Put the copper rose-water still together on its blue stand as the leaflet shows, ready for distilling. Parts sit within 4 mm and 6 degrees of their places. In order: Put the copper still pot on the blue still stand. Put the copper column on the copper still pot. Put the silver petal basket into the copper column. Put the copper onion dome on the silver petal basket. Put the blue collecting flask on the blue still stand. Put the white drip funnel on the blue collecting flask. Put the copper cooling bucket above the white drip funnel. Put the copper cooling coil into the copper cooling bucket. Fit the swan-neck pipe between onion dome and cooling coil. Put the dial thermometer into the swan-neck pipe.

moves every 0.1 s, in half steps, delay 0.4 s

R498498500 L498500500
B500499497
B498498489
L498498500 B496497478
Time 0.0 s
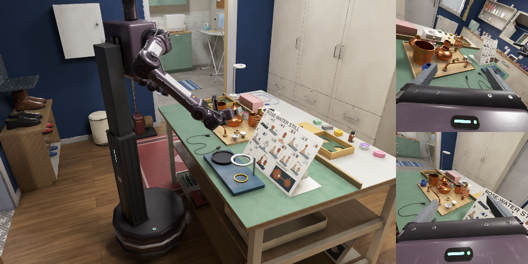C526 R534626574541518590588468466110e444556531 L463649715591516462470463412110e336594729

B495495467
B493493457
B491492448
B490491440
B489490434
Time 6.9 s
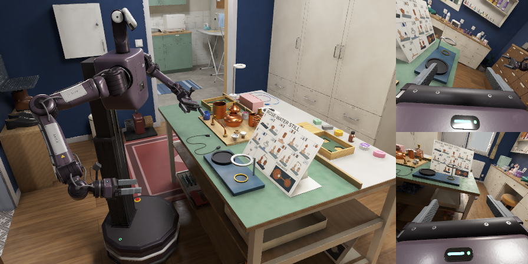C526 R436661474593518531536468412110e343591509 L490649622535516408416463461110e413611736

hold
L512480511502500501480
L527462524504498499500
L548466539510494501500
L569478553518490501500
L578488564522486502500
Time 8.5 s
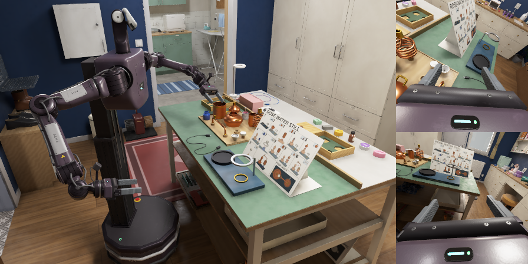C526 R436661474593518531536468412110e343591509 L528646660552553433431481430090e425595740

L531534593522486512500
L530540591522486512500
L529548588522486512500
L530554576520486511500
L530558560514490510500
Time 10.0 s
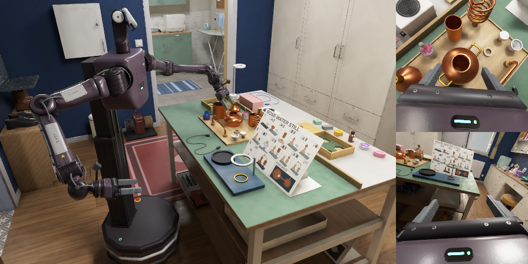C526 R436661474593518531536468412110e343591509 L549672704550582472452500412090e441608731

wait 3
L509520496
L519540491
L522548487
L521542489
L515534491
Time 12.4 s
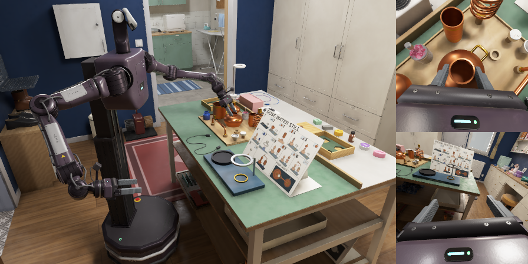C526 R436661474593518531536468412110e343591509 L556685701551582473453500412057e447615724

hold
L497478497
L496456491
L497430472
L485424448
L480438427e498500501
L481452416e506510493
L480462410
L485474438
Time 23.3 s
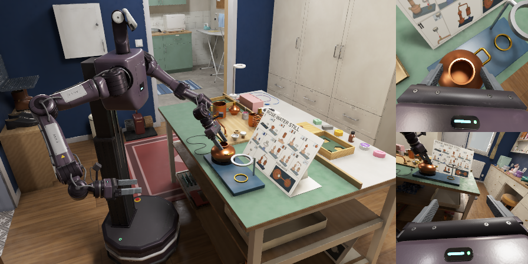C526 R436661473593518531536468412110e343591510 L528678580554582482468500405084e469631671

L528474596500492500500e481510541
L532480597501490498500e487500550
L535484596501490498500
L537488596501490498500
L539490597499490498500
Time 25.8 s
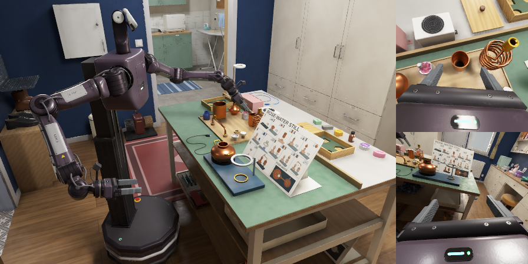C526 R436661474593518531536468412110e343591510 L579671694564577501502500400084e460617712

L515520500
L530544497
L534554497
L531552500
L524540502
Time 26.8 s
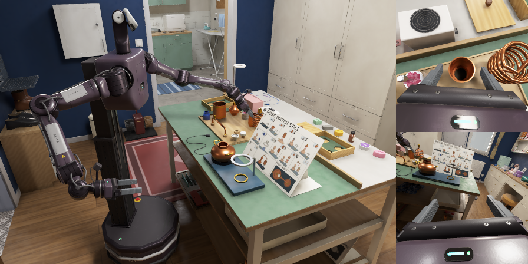C526 R436661473593518531536468412110e343591510 L589687694564577502503500400084e470617699

hold
hold
hold
hold
hold
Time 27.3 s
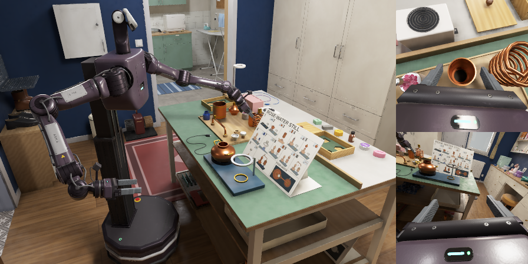C526 R436661473593518531536468412110e343591510 L589688694564577501503499400083e470618698

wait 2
L496476499
L493450496500502500500
L481426487500506500500
L464414472500510500500e468500543
L447418457500514500500
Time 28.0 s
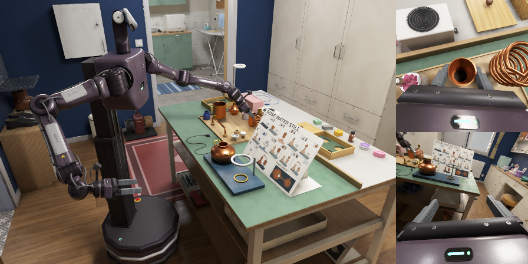C526 R436661474593518531536468412110e343591510 L589687694564577501503499400057e470617700

L438428446500516500500
L434440437500516500500
L431450432498516499500
L430458428498516499500
L431462424500516500500
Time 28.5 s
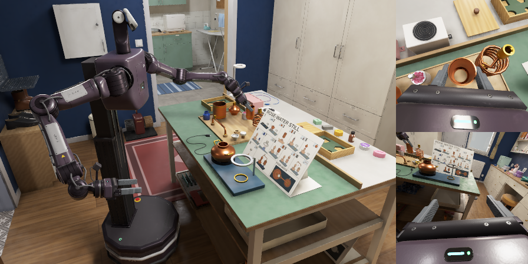C526 R436661474593518531536468412110e343591510 L580668686564577496494500400057e461617712

L432466420500516500500
L433470416500518500500
L438474413500516500500
L441476410498516501500
L444478405498516501500
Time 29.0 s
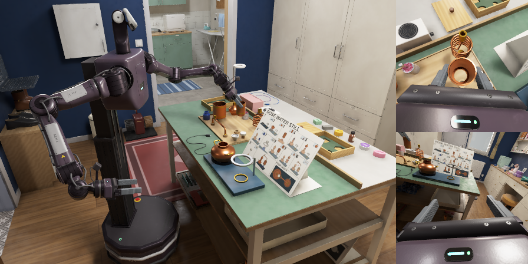C526 R436661474593518531536468412110e343591510 L561655666563576487479500402057e455617717

L449482404500516500500
L454486401500518500500e526520455
L456488400498518499500
L460492399498516499500
L467494398500516500500e541492453
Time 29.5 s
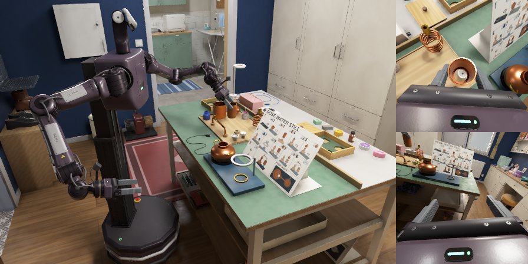C526 R436661474593518531536468412110e343591509 L545649641560577477464499407057e459620711

L471498397500516500500e540488449
L473502398498516499500
L475506396498516499500
L479510397500516500500
L483520407500512500500
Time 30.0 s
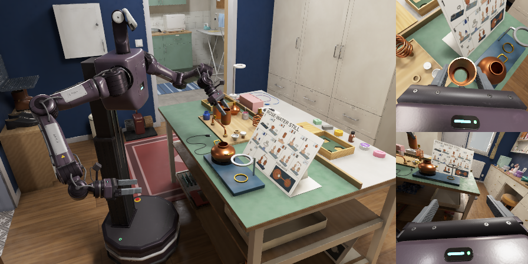C526 R436661473593518531536468412110e343591510 L535647612556577468450500414057e468621697

L487530422498508499500
L492534452
L494530482
L498516499
hold
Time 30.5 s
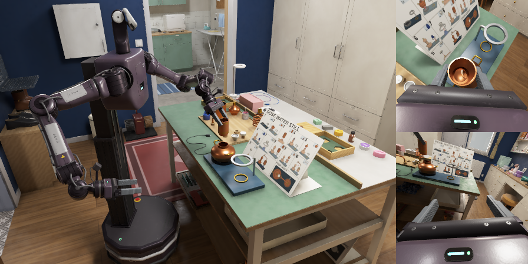C526 R436661473593518531536468412110e343591510 L529652584550577460439500421057e474623680

L499498504
hold
hold
L498502501
L498506501
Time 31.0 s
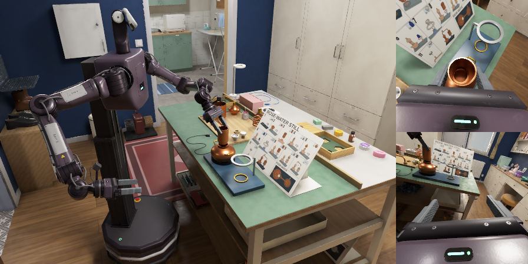C526 R436661474593518531536468412110e343591510 L529657579550576459438499422057e473624679

L499508502
L499508502
L498508501
L497508503
L497506503501500498500
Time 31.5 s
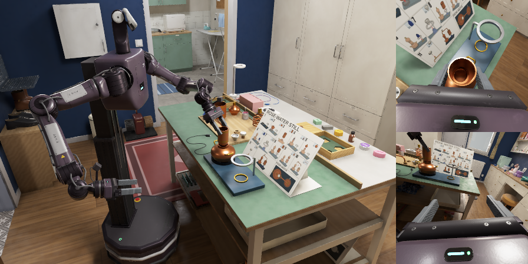C526 R436661473593518532536468412110e343591510 L529659579550576459438499421057e473624680

L498506501
L498506501
L498506501
L498504501
hold
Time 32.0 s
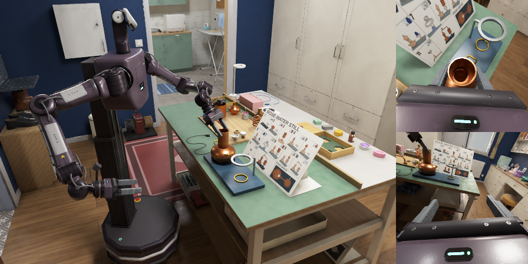C526 R436661473593518531536468412110e343591510 L529661579551576460438500422057e472624680

hold
L498502501500500500523
hold
hold
hold
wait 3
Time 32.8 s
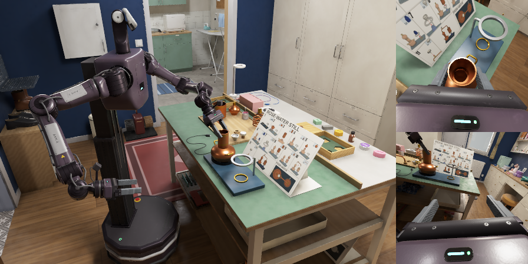C526 R436661473593518531536468412110e343591510 L529663579551576460438500421057e472625680

hold
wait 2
L489476512
L479456524
L482452547500498500500e495502519
L492460570500494500500e489502532
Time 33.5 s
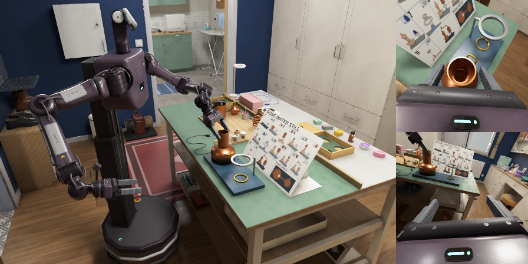C526 R436661473593518531536468412110e343591510 L529663579551576460438500421080e472625681

L503470590500490500500
L515478601500484500500
L520486606502482501500
L522490605502482501500
L524494606499480502500
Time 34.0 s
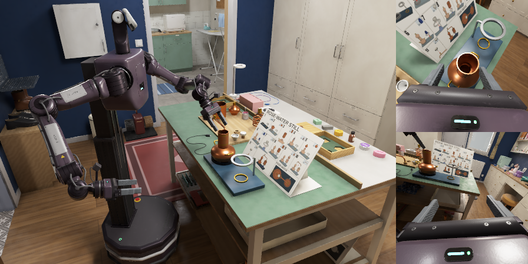C526 R436661473593518532536468412110e343591510 L526653590552576461440500420080e469625689

L524496606500480500500
L526498604500482500500
L526500604500482500500
L528502605500482500500e466486545
L529502603500480500500
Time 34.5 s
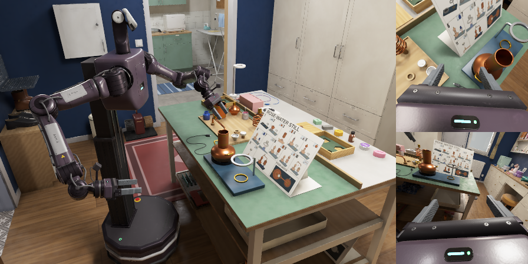C526 R436661473593518532536468412110e343591510 L532650620558576471456499410080e462620707

L529504603500480500500
L531504603500482500500
L531508603501482498500
L531510603501482498500
L531510601500482500500
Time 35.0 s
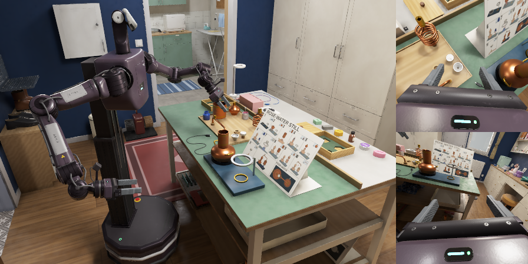C526 R436661473593518532536468412110e343591509 L541651648562577482473499404080e453615720

L533512602500480500500
L534514600500480500500
L534516600500482500500
L534520598500482500500
L535522596500480500500
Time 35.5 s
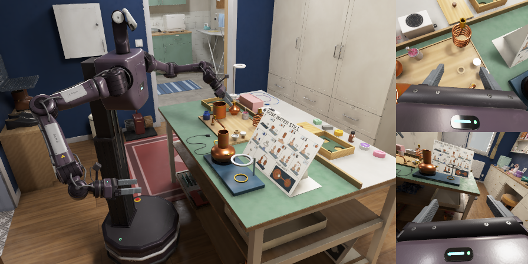C526 R436661474593518531536468412110e343591509 L550653676564577493490499401080e446610728

L538526593501480498500
L541532589502482499500
L543540582502484501500
L544542569500488500500
L535542546501492498500
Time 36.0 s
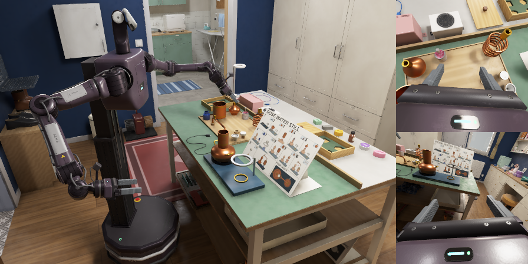C526 R436661474593518531536468412110e343591509 L561659704564577505509499400080e446609728

L525534523
L511518507
L502502501
L498498501500500500500
hold
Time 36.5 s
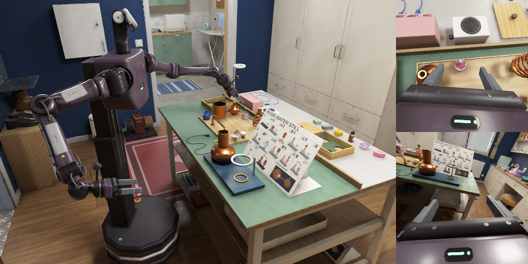C526 R436661474593518531536468412110e343591509 L572671722563577513520500402080e453612722

L500502500500500500465
L511516499
L521532499
L524540502
L524538504500500500500
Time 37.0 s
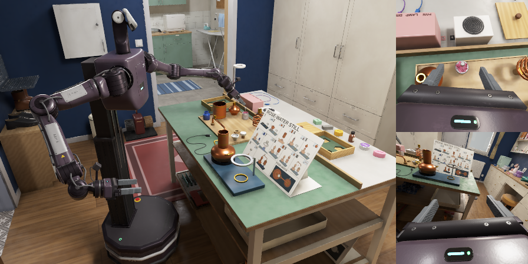C526 R436661474593518531536468412110e343591510 L573672723563577513520500402080e454612721

L517530505
L512520503
L505508503
hold
hold
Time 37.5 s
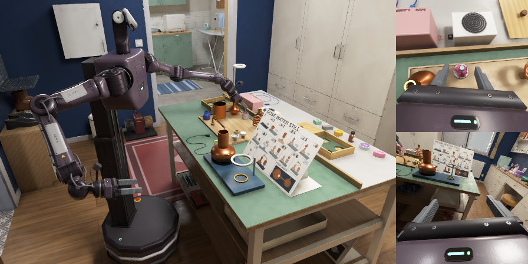C526 R436661474593518531536468412110e343591510 L579682723563577512520500402045e461615713

hold
L498498499500500500460
L498498499500500500460
L498498499500500500460
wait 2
L498500501500500500469
hold
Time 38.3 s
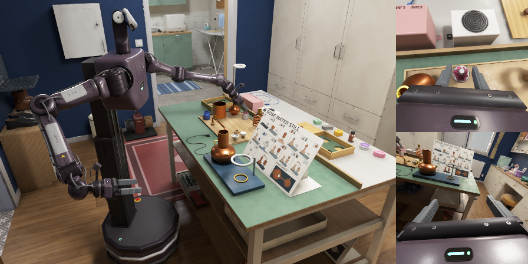C526 R436661474593518531536468412110e343591510 L581684723563577513520500402045e462615712

hold
hold
hold
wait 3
L497478497
L494454490500502500500
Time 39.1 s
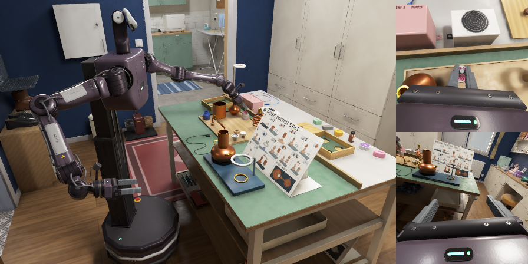C526 R436661474593518531536468412110e343591510 L581684723563577513520500402012e462615712

L487434472500506500500
L478428449498510499500
L473430431498512499500
L471438420500516500500e484498514
L471446414500518500500
L469450411500518500500
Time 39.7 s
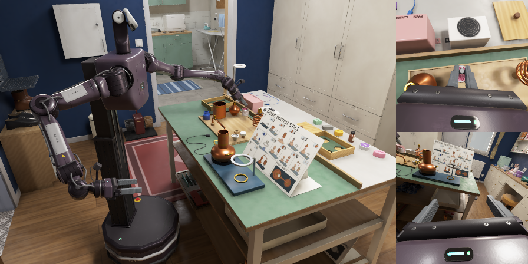C526 R436661474593518531536468412110e343591510 L578671717563577510516500401012e458612718

L468452411500518500500
L466456408500516500500
L467458406498516499500
L467460406498518499500
L465462406499518502500
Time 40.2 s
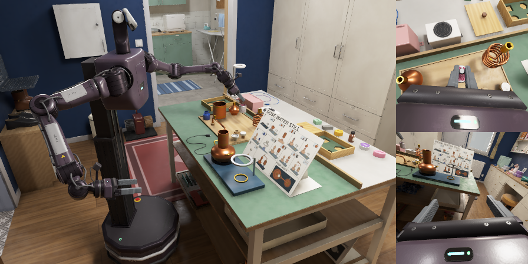C526 R436661474593518531536468412110e343591509 L570656693564577500500500400012e455611721

L465464406499518502500
L467466406500518500500
L465468406500518500500
L465470406500518500500
L465470406498516499500
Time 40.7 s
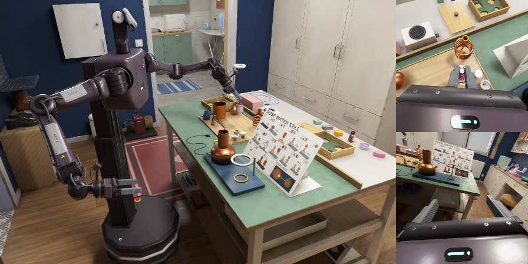C526 R436661474593518531536468412110e343591509 L561646667563577489483500401012e458612718

L465472406498516499500e536476472
L463472405500518500500e540454482
L462474407500518500500e539450479
L462476407500518500500e538450475
L463476405500518500500e540446467
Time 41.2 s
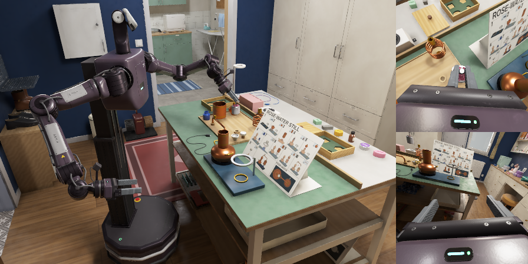C526 R436661473593518531536468412110e343591510 L551638640561576479467500405012e467610710

L461478405499518502500e539444461
L463482405499516502500e537454454
L463484405498516499500e531474444
L461488405498518499500e527478443
L462494407500516500500e526472439
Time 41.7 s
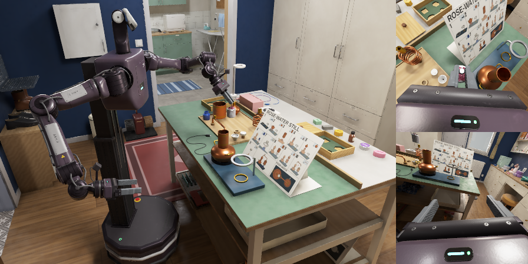C526 R436661473593518531536468412110e343591509 L541631613556577469452500412012e478595702

L465502412500512500500e523484436
L468512423498508499500
L479522453498504499500
L490526483
L496514499
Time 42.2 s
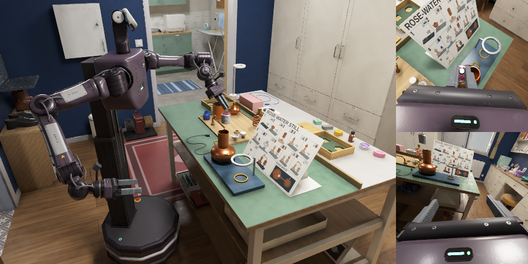C526 R436661473593518531536468412110e343591510 L531630586551577461439500420012e485588685

hold
hold
hold
L498506499
L501512498
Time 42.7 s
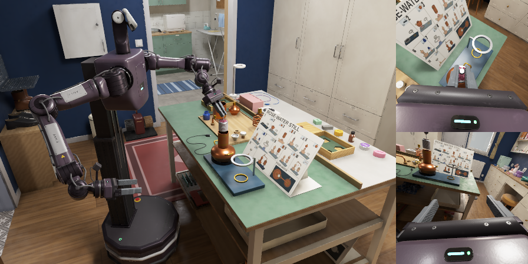C526 R436661474593518531536468412110e343591510 L528634579550577460438500421012e486591681

L500516500
L499520502
L499530504
L497542503
L497550503
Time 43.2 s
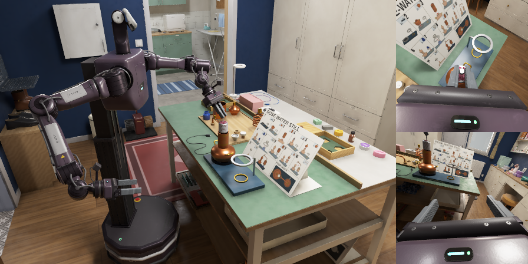C526 R436661473593518532536468412110e343591510 L528637579550577460438500422012e486592680

L499548502
L499540502
L497530503
L497520503
L498514501
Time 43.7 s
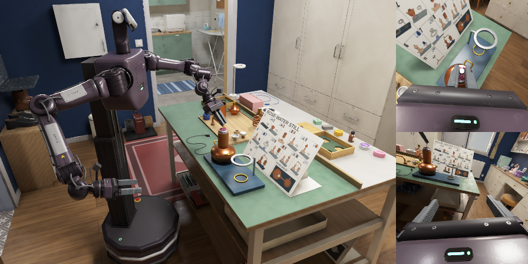C526 R436661473593518531536468412110e343591510 L529649579550577460438500421012e484598682

hold
hold
hold
hold
L497500503502502501540
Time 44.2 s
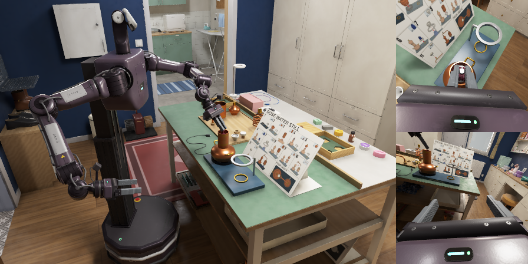C526 R436661473593518531536468412110e343591510 L529655579550576460438500421012e484600682

L497500503502500501540
L499500502500500500540
L499500502500500500540
L499500502500500500540
L499500502500500500534
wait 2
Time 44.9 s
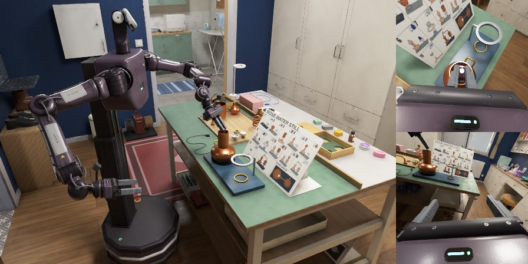C526 R436661473593518531536468412110e343591510 L529655579550577460438500422021e484600682

hold
hold
hold
hold
L488478513
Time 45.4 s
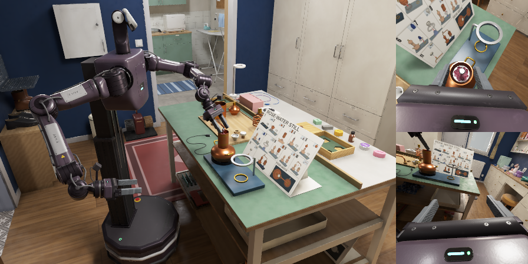C526 R436661473593518531536468412110e343591510 L529655579550577460438500422055e484600682

L480460530
L484458560500494500500
L492468587500490500500
L500478601500486500500
L505486607501480502500
L509490608501478502500
L511494608501480502500
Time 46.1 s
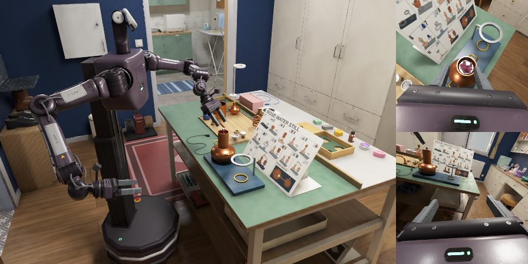C526 R436661473593518532536468412110e343591510 L526647591552577462441500419055e482597692

L510498610499480502500
L512498611500480500500
L512500611502480501500
L513502609501480502500
L515504607501480502500e450482549
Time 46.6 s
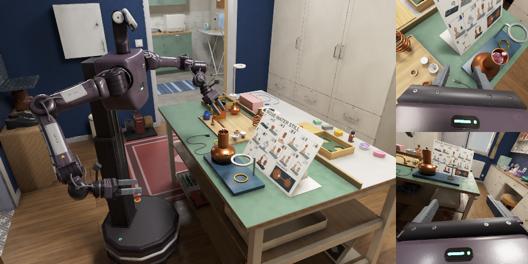C526 R436661473593518532536468412110e343591510 L529645621557578473457500410055e471595712

L515506607499480502500
L515508607499480502500
L515508609502480501500
L517508610502480501500
L517510608499480502500
